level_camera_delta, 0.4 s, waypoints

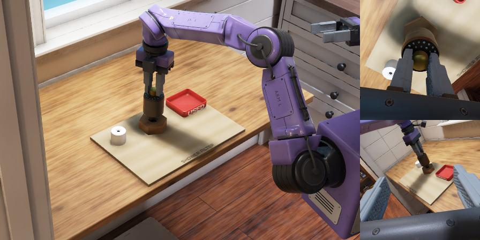R 445 806 1514, -98 10 -14, -11 26 96, 94. L -23 946 1402, 0 100 0, 92 0 -39, 24. Base. Camera 1095, 3 60 80, 100 -5 0

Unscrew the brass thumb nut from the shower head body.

R500500500 L500499500500450500489 B500500500
